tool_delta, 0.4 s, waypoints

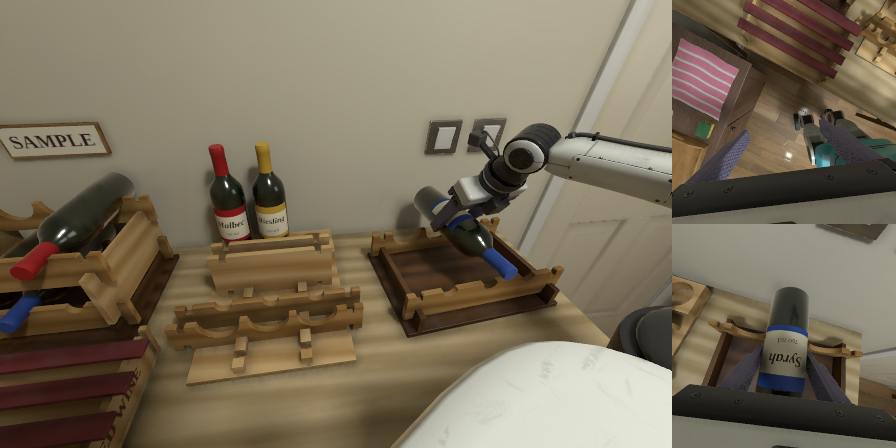R 273 376 557, -11 86 49, 96 -3 28, 75. L -390 155 -110, 0 100 0, 73 0 68, 128. Base. Head -43 34. Camera 514, 0 56 83, 100 0 0

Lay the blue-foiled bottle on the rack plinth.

R493506503500499507490 L499499500500500500500 B500500500
